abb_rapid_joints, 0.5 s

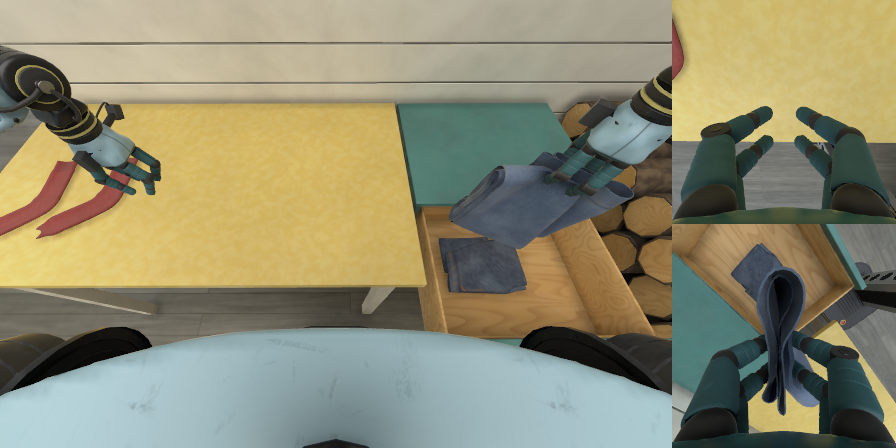R joints 111 89 -95 118 -82 104 71, 374 -388 1075, -1 0 -100, -75 66 1, 6, tips 18 -12 130, 19 11 129, -19 10 129, -19 -13 130. L joints 112 80 -114 104 -87 87 -67, 435 411 991, 0 0 -100, 0 -100 0, 23, tips 18 20 131, 19 -20 131, -19 -20 131, -19 20 131. Torso joints 721. Base. Head 0 62. Camera 117 0 1402, 47 0 -88, 0 -100 0
T_ROB_R: MoveAbsJ [111.0,88.7,-94.9,117.5,-81.8,104.2,70.9], vmax, fine, tool0;
T_ROB_R: g_MoveTo 6.2;
T_ROB_R: Set_thumb [17.8,-11.8,129.8];
T_ROB_R: Set_index [18.6,10.5,129.1];
T_ROB_R: Set_middle [-18.6,9.8,129.2];
T_ROB_R: Set_ring [-18.6,-12.5,130.1];
T_ROB_L: MoveAbsJ [112.2,80.4,-114.0,103.9,-87.1,86.9,-67.2], vmax, fine, tool0;
T_ROB_L: g_MoveTo 23.4;
T_ROB_L: Set_thumb [18.3,20.0,131.1];
T_ROB_L: Set_index [18.6,-19.5,130.9];
T_ROB_L: Set_middle [-18.6,-19.9,130.9];
T_ROB_L: Set_ring [-18.6,20.1,131.2];
Set_torso [720.9];
Set_base [0.0,0.0,0.0];
Set_head [-0.1,62.0];

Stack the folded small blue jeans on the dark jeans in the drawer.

T_ROB_R: MoveAbsJ [109.3,95.5,-93.6,112.1,-86.2,105.3,77.4], vmax, fine, tool0;
T_ROB_R: g_MoveTo 0.0;
T_ROB_R: Set_thumb [18.8,15.4,112.9];
T_ROB_R: Set_index [18.6,-25.6,102.4];
T_ROB_R: Set_middle [-18.6,-25.5,102.8];
T_ROB_R: Set_ring [-18.6,25.3,102.1];
T_ROB_L: Set_thumb [18.6,20.1,131.7];
T_ROB_L: Set_middle [-18.6,-19.8,130.9];
T_ROB_L: Set_ring [-18.6,20.0,131.4];
Set_base [0.1,0.2,0.0];
